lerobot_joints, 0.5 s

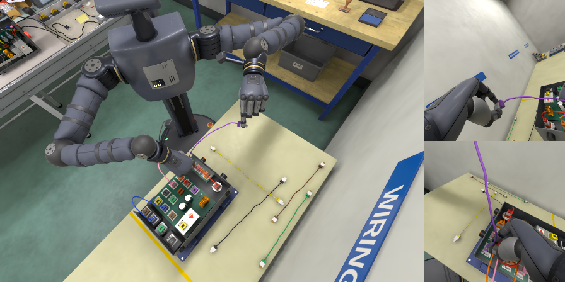R joints 83 34 -77 109 83 -68 46, 465 3 146, -33 16 -93, 79 59 -18, 0, tips 16 41 125, 17 52 126, 7 45 63, -10 43 56, -22 41 51. L joints 99 80 -72 135 62 -45 50, 492 204 362, 57 -30 -76, -70 29 -65, 5, tips 15 -32 124, 16 -58 126, 6 -45 62, -10 -43 56, -22 -42 51. Torso joints 649. Base. Camera 762 62 862, -44 6 -90, 30 95 -8
{"right_j1.pos": 82.5, "right_j2.pos": 33.8, "right_j3.pos": -77.5, "right_j4.pos": 109.0, "right_j5.pos": 82.7, "right_j6.pos": -68.1, "right_j7.pos": 45.6, "right_grip.pos": 0, "right_thumb_x.pos": 16.2, "right_thumb_y.pos": 40.6, "right_thumb_z.pos": 125.2, "right_index_x.pos": 17.2, "right_index_y.pos": 52.5, "right_index_z.pos": 125.8, "right_middle_x.pos": 6.7, "right_middle_y.pos": 45.4, "right_middle_z.pos": 63.0, "right_ring_x.pos": -9.7, "right_ring_y.pos": 42.9, "right_ring_z.pos": 55.9, "right_little_x.pos": -21.7, "right_little_y.pos": 41.3, "right_little_z.pos": 50.8, "left_j1.pos": 99.3, "left_j2.pos": 79.9, "left_j3.pos": -71.7, "left_j4.pos": 134.6, "left_j5.pos": 62.4, "left_j6.pos": -44.7, "left_j7.pos": 50.0, "left_grip.pos": 5, "left_thumb_x.pos": 15.5, "left_thumb_y.pos": -31.8, "left_thumb_z.pos": 124.0, "left_index_x.pos": 16.2, "left_index_y.pos": -57.6, "left_index_z.pos": 125.5, "left_middle_x.pos": 6.1, "left_middle_y.pos": -45.2, "left_middle_z.pos": 62.4, "left_ring_x.pos": -10.0, "left_ring_y.pos": -43.4, "left_ring_z.pos": 55.6, "left_little_x.pos": -21.9, "left_little_y.pos": -41.5, "left_little_z.pos": 50.9, "t1.pos": 649.5, "forward.pos": 0.0, "left.pos": 0.0, "turn_left.pos": 0.0}

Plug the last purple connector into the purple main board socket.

{"right_j1.pos": 82.9, "right_j2.pos": 33.6, "right_j3.pos": -77.4, "right_j4.pos": 108.7, "right_j5.pos": 83.1, "right_j6.pos": -68.6, "right_j7.pos": 45.6, "right_grip.pos": 0, "right_thumb_x.pos": 15.1, "right_thumb_y.pos": 46.7, "right_thumb_z.pos": 122.2, "right_index_x.pos": 17.1, "right_index_y.pos": 47.7, "right_index_z.pos": 123.9, "right_middle_x.pos": 6.7, "right_middle_y.pos": 44.4, "right_middle_z.pos": 65.0, "right_ring_x.pos": -9.7, "right_ring_y.pos": 41.9, "right_ring_z.pos": 57.9, "right_little_x.pos": -20.9, "right_little_y.pos": 40.5, "right_little_z.pos": 51.4, "left_j1.pos": 99.2, "left_j2.pos": 79.3, "left_j3.pos": -71.7, "left_j4.pos": 134.2, "left_j5.pos": 62.7, "left_j6.pos": -44.5, "left_j7.pos": 49.9, "left_grip.pos": 0, "left_thumb_x.pos": 16.1, "left_thumb_y.pos": -43.6, "left_thumb_z.pos": 121.1, "left_index_x.pos": 17.6, "left_index_y.pos": -46.2, "left_index_z.pos": 121.7, "left_middle_x.pos": 6.1, "left_middle_y.pos": -45.2, "left_middle_z.pos": 62.3, "left_ring_x.pos": -10.1, "left_ring_y.pos": -43.7, "left_ring_z.pos": 55.4, "left_little_x.pos": -21.5, "left_little_y.pos": -41.5, "left_little_z.pos": 50.8, "t1.pos": 650.1, "forward.pos": 0.0, "left.pos": 0.0, "turn_left.pos": 0.0}
